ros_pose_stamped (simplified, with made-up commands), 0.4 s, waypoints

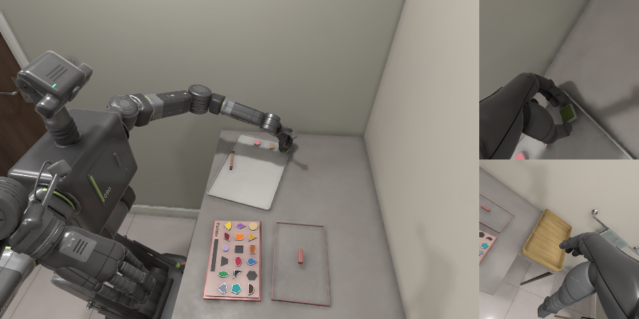R 313 -339 498, 0 0 -100, 100 0 0, 96, tips 15 -12 123, 21 106 124, 4 106 125, -13 107 122, -28 104 102. L 544 558 32, 0 0 -100, -47 -88 0, 34, tips 15 -22 125, 24 -71 125, 7 -72 125, -10 -40 66, -21 -39 60. Base. Camera 590 -538 1019, -17 70 -70, 98 19 -4
right_pose: {position: {x: 0.3131, y: -0.3388, z: 0.4982}, orientation: {x: -0.707, y: -0.707, z: 0.000, w: 0.000}}
right_gripper: {position: 0.0960}
right_thumb: {thumb_x: 0.0150, thumb_y: -0.0120, thumb_z: 0.1231}
right_index: {index_x: 0.0211, index_y: 0.1056, index_z: 0.1242}
right_middle: {middle_x: 0.0040, middle_y: 0.1063, middle_z: 0.1253}
right_ring: {ring_x: -0.0125, ring_y: 0.1067, ring_z: 0.1216}
right_little: {little_x: -0.0281, little_y: 0.1044, little_z: 0.1022}
left_pose: {position: {x: 0.5442, y: 0.5583, z: 0.0316}, orientation: {x: -0.971, y: 0.241, z: 0.000, w: 0.002}}
left_gripper: {position: 0.0343}
left_thumb: {thumb_x: 0.0150, thumb_y: -0.0221, thumb_z: 0.1247}
left_index: {index_x: 0.0238, index_y: -0.0711, index_z: 0.1251}
left_middle: {middle_x: 0.0065, middle_y: -0.0717, middle_z: 0.1251}
left_ring: {ring_x: -0.0096, ring_y: -0.0402, ring_z: 0.0661}
left_little: {little_x: -0.0209, little_y: -0.0389, little_z: 0.0597}
base: {forward: 0.0000, left: 0.0000, turn_left: 0.000}

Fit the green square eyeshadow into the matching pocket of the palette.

right_pose: {position: {x: 0.3126, y: -0.3392, z: 0.4982}, orientation: {x: -0.707, y: -0.707, z: 0.000, w: 0.001}}
left_pose: {position: {x: 0.5446, y: 0.5564, z: 0.0196}, orientation: {x: -0.971, y: 0.241, z: 0.000, w: 0.002}}
left_gripper: {position: 0.0280}
left_thumb: {thumb_x: 0.0150, thumb_y: -0.0270, thumb_z: 0.1237}
left_index: {index_x: 0.0238, index_y: -0.0681, index_z: 0.1251}
left_middle: {middle_x: 0.0065, middle_y: -0.0675, middle_z: 0.1250}
left_little: {little_x: -0.0207, little_y: -0.0388, little_z: 0.0598}
base: {forward: -0.0002, left: 0.0007, turn_left: 0.000}
